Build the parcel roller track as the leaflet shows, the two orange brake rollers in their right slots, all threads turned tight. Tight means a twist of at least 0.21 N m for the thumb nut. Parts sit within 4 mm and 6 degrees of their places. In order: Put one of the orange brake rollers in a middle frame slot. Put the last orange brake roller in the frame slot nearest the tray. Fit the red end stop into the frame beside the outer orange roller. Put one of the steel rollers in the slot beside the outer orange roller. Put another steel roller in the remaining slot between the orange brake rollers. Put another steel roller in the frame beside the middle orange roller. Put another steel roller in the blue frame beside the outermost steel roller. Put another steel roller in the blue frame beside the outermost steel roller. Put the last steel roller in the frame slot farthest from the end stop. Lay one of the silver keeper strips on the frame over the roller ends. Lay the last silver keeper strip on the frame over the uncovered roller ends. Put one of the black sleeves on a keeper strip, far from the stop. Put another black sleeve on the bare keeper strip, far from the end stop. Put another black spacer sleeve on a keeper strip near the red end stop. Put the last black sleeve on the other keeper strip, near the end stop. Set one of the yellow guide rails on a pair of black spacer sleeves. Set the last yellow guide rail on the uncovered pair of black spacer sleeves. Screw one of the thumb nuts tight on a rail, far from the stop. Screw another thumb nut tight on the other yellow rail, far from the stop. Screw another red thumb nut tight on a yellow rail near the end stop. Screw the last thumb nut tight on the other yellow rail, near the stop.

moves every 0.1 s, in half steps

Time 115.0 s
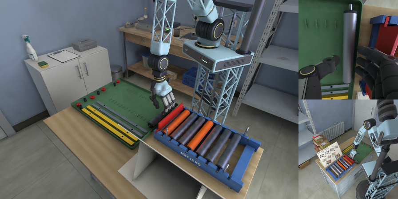C537 R516661443510599492576487437040t500467676i530531678m500530678r470530678e529485487

hold
R500510500
R498522501
R498526501502498500500
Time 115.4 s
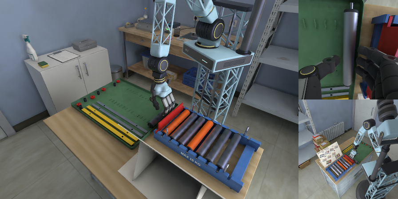C537 R515664444510599492577487437040t500467676i530531678m500530678r470530678e527486485

R497522503
R495516505
R489510510
R486500513
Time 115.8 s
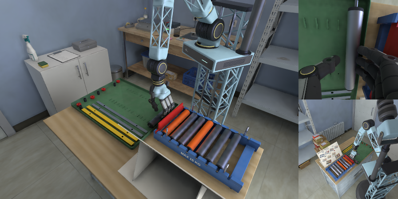C537 R514667445510599492577488438040t500467676i530531678m500531678r470531678e525489484

R484490515
R481490518
R477492519
R472496522i500498500m500498500r500498499e490498516
